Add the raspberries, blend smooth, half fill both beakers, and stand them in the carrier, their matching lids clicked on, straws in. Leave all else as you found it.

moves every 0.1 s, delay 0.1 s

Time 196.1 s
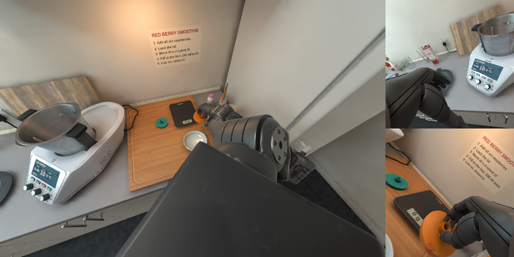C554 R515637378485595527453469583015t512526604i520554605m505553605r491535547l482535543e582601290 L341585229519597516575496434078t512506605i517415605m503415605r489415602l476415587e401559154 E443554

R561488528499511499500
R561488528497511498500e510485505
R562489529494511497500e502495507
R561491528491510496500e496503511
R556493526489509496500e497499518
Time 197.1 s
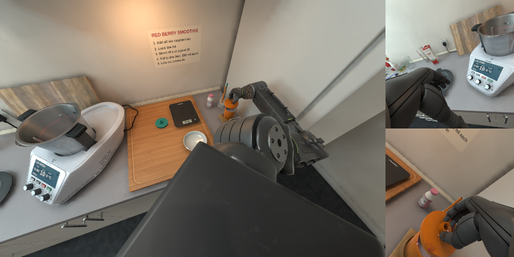C554 R560630398497599512475488596015t512526604i520554605m505553605r491535547l482535543e587592299 L341585229519597516575496434078t512506605i517415605m503415605r489415602l476415587e401559154 E443554

R502499500
hold
hold
R501506499500500502500
R501512498499500503500t504526489i497484494m500488495r500501500
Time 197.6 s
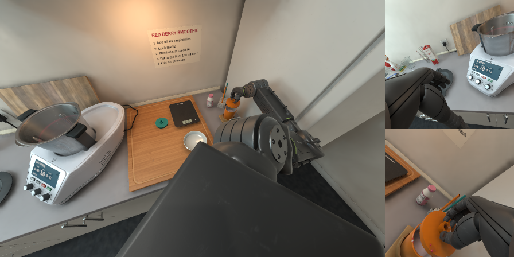C554 R562630399498599510476490597015t512526604i520554605m505553605r491535547l482535543e586593300 L341585229519597516575496434078t512506605i517415605m503415605r489415602l476415587e401559154 E443554

R502521498498500504500
R502525498498500505500
R501524498
R501520498t503518493i499488496m499492496r500501499
R501516499t503518494
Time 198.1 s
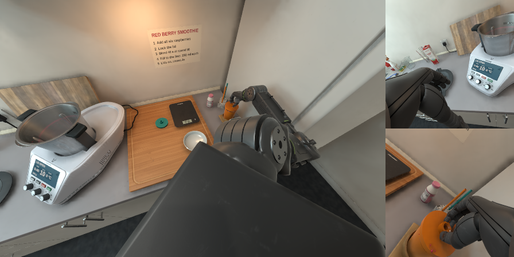C554 R562638399493599508477491597015t513526604i519555605m506553605r491536547l482535543e585595300 L341585229519597516575496434078t512506605i517415605m503415605r489415602l476415587e401559154 E443554

R501515499
R501515499m500493497
R501517498t503520493i499488496
R501520499t503522491i499486495m500491496
R501521500t503525489m500488495
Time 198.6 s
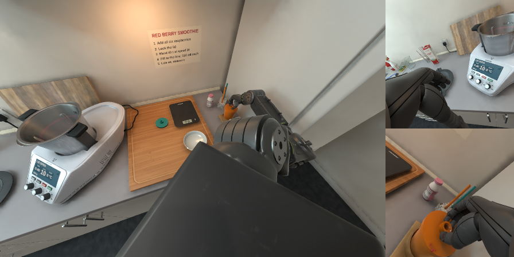C554 R562642400492599509477489597015t513526604i519555605m505553604r491537547l482535542e583597301 L341586230519597516575497434078t512506605i517415605m503415605r489415602l476415587e401559156 E443554

R502521501t503525489
R502520502t503523490i497484495
R501514502
R501507503
R501499503
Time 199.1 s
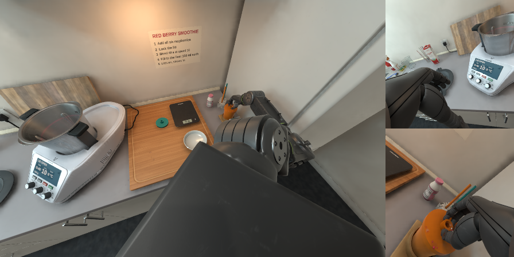C553 R562643401492599509477489597013t513530602i521557605m505555605r491537547l482535542e583598303 L342586230519597516575497434078t512506605i517415605m503415605r489415602l476415587e401559157 E443554

R501492502
R501489501
R501488499
R500492498t503525489i497485495
R500497497
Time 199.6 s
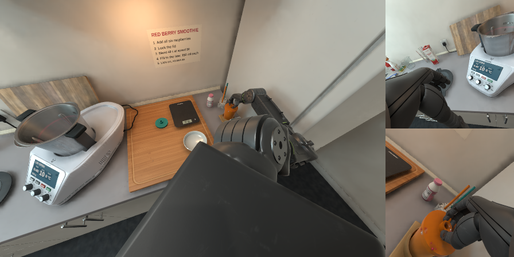C554 R562640398492599508477491597014t513528603i521556605m505554605r491537547l482535542e584596299 L341585229519597516575496433078t512506605i517415605m503415605r489415602l476415587e401558153 E443554

hold
hold
hold
hold
hold
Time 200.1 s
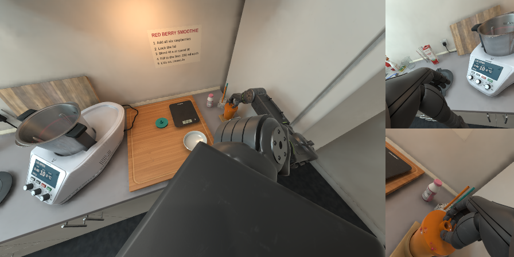C554 R562640399492599508477491597014t513528603i521556605m505554605r491537547l482535542e584596300 L341585229519597516575496434078t512506605i517415605m503415605r489415602l476415587e401559154 E443554

hold
R501500499
R501502499
R501504499
R501504499t502520492i498489497m500490496
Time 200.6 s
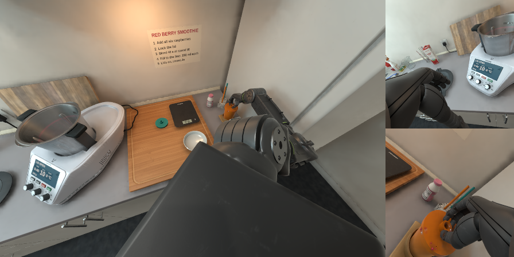C554 R562640399492599508477491597014t513528603i521556605m505554605r491537547l482535542e584596300 L341585229519597516575496434078t512506605i517415605m503415605r489415602l476415587e401559154 E443554

Rt501507498i499496499m500497499
R500499499t500499500i500501500m500501500
Rt500499500i500501500
R500498499t500499500i500502500m500502500
R500495499t500499500i500502500m500502500
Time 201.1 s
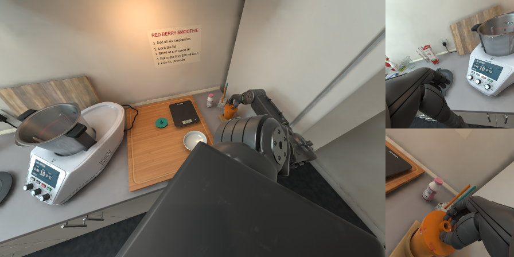C554 R562641399492599508477491597018t513526604i522558606m505555605r491537547l482535542e584597300 L341585229519597516575496434078t512506605i517415605m503415605r489415602l476415587e401559154 E443554

R498491498501500501500t500494500i500505500m500506500r500499501l500500501
R490487497503499501500t500491500i499505500m500506500r500497503l500499501
R481486495506498502500i499503500r500498505l500499503
R467488493509497502500t500496501r500499503l501498505
R455492492511496503500r500501504
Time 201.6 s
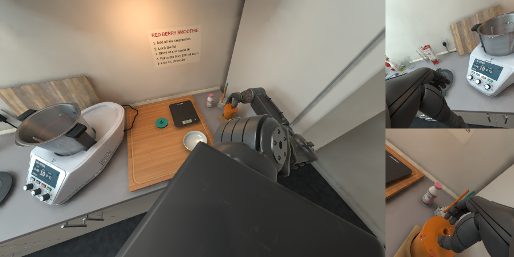C554 R559638398491599511476487596032t513518604i521563606m505562605r492534549l482534544e584597298 L341585229519597516575496434078t512506605i517415605m503415605r489415602l476415587e401559154 E443554

R445497491512495503500r500500504l500500503
R440502490511494503500l500500502
R437506490509494502500i499500500r500499502
R437507490506494501500
R437508490503494501500r500500501l500500501
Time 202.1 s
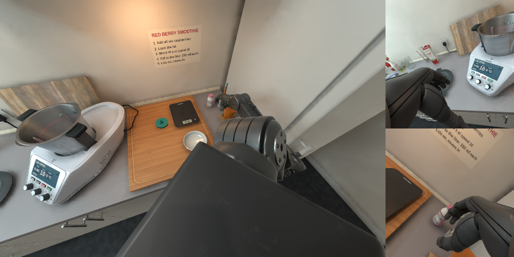C554 R537637395487596525470472591034t513516605i520563606m505562606r492534555l482533549e577606294 L341585229519597516575496434078t512506605i517415605m503415605r489415602l476415587e401559154 E443554

R437509491501493500500
R437509491501493500500
R437509491501493500500
R437509491501494500500
R437509491500494500500
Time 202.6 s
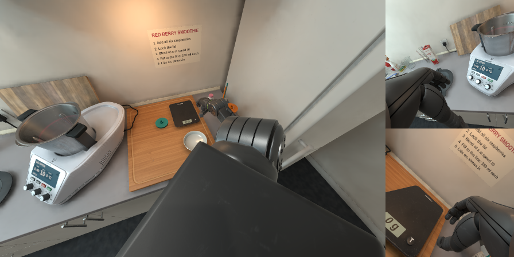C554 R509641392485595527462469587034t513516605i520563606m505562606r492534556l482533550e564615296 L341585229519597516575496434078t512506605i517415605m503415605r489415602l476415587e401559154 E443554

R437509491500493500500
R437509491500493499500
R437510492499493498500
R437510492497493497500
R437511492495494496500
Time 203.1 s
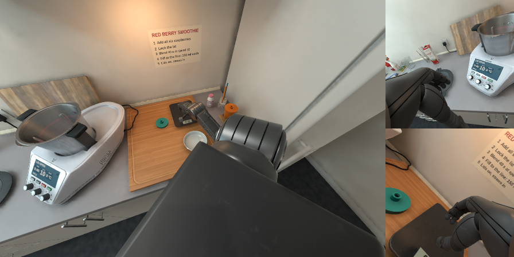C554 R482645388484595526454470583034t513516605i520563606m505562606r492534556l482533550e547622301 L342585229519597516575496434078t512506605i517415605m503415605r489415602l476415587e401558154 E443554

R438512492492494494500
R443512493491494494500
R451510495491494493500
R463508496492496495500
R475505497494497496500
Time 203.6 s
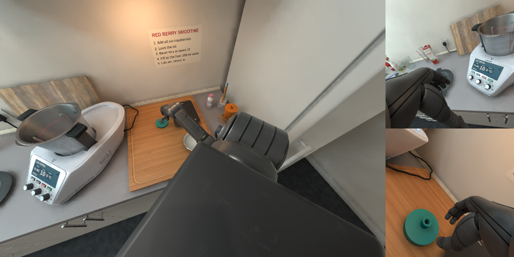C554 R457651385490599514444483581034t513516605i520563606m505562606r492534556l482533550e528622309 L342585229519597516575496434078t512506605i517415605m503415605r489415602l476415587e402558154 E443554

R487503498
hold
hold
hold
hold
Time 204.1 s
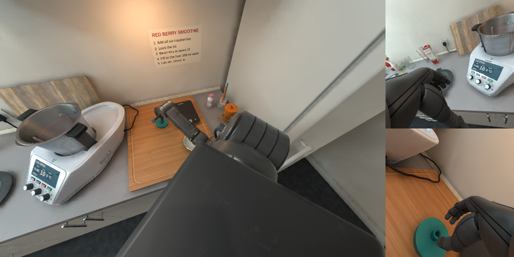C554 R450652384494599509442489580034t513516605i520563606m505562606r492534556l482533550e522621312 L342585229519597516575496434078t512506605i517415605m503415605r489415602l476415587e402558154 E443554

hold
hold
R502501501
hold
hold
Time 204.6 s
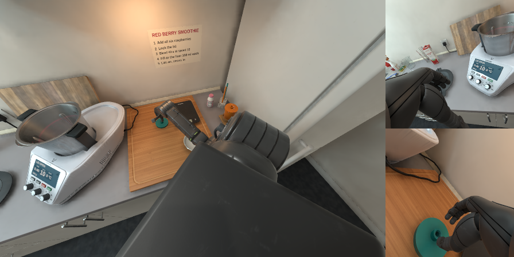C554 R450652384494599509442489580034t513516605i520563606m505562606r492534556l482533550e522621312 L342585229519597516575496434078t512506605i517415605m503415605r489415602l476415587e402558154 E443554

R501499500
hold
hold
R501505500
R502511501
